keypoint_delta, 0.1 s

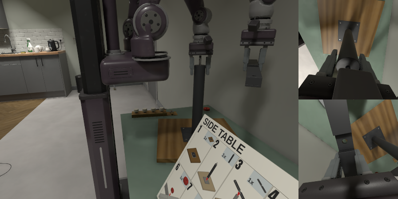R 353 109 638, -2 100 0, -89 -2 46, 34. L 214 147 800, 1 100 0, 99 -1 -15, 56. Base. Camera 478, -1 32 95, 100 4 0

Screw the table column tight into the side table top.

R500499500491500504509500495 L500500500490501502511501499 B500500500
